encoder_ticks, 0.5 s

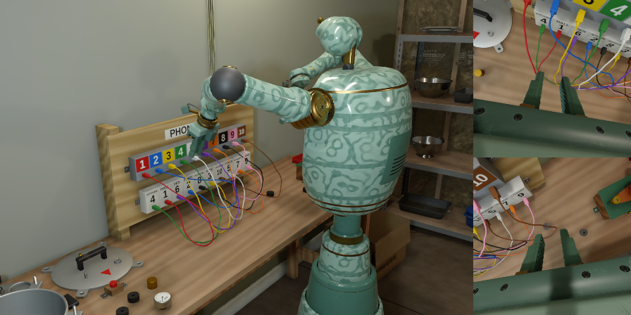R joints 122 43 -118 131 -128 89 -104, 414 -187 361, 39 -9 -92, -24 -97 0, 26. L joints -15 113 11 131 95 -65 79, 407 367 356, 43 5 -90, 10 -99 0, 26. Torso joints 448. Base. Camera -653 1368 818, 62 -72 -32, -76 -65 -2
3437,2536,708,3533,589,3058,860,26,1872,3330,2171,3537,3129,1309,2952,26,448,0,0,2048

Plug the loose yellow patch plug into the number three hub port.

3438,2535,708,3533,588,3058,860,26,1929,3320,2138,3545,3171,1279,2942,26,448,0,0,2048
